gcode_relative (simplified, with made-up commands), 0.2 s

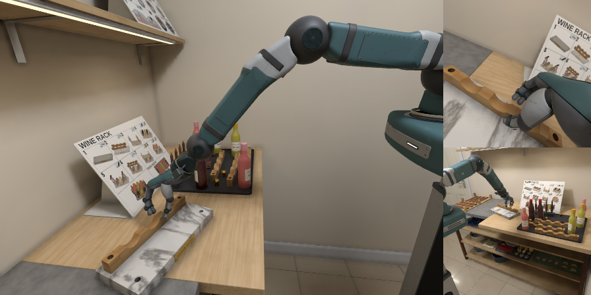R 766 176 75, 6 28 -96, 99 -15 2, 35, tips 15 22 124, 21 71 125, 4 72 125. Base. Camera 424 646 462, 27 -90 -34, -96 -27 -4

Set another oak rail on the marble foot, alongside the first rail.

G91 G1 X-1.0 Y-18.0 Z40.6 A-1.5 B-0.5 C0.5 S34.5
